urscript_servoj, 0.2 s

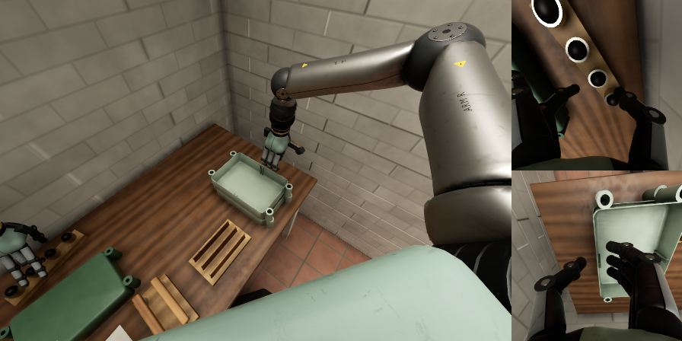R joints 105 34 -123 92 -65 11 21, 571 -230 192, 1 0 -100, -59 81 0, 30, tips 0 -25 145, 23 23 146, 0 23 146, -23 23 146. L joints 89 63 -120 64 -60 13 -73, 507 593 93, 1 -1 -100, 98 22 0, 52, tips 0 36 145, 23 -102 130, 0 -34 146, -23 -101 130. Torso joints 736. Base. Camera 128 -19 756, 59 -17 -79, -28 -96 0
servoj([1.8297, 0.5925, -2.1433, 1.6035, -1.1287, 0.1925, 0.3619]) # right
rq_move(195) # right
set_thumb([0.000, -0.025, 0.145]) # right
set_index([0.023, 0.023, 0.146]) # right
set_middle([0.000, 0.023, 0.146]) # right
set_ring([-0.023, 0.023, 0.146]) # right
servoj([1.5490, 1.1022, -2.1027, 1.1159, -1.0519, 0.2260, -1.2716]) # left
rq_move(149) # left
set_thumb([0.000, 0.036, 0.145]) # left
set_index([0.023, -0.102, 0.130]) # left
set_middle([0.000, -0.034, 0.146]) # left
set_ring([-0.023, -0.101, 0.130]) # left
set_torso([0.736])
set_base([0.000, 0.000, 0.0000])

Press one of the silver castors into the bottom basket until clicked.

servoj([1.5390, 1.1002, -2.1022, 1.0894, -1.0475, 0.2322, -1.2681]) # left
rq_move(150) # left
set_index([0.023, -0.104, 0.129]) # left
set_middle([0.000, -0.034, 0.147]) # left
set_ring([-0.023, -0.103, 0.129]) # left
set_base([0.000, 0.000, 0.0003])
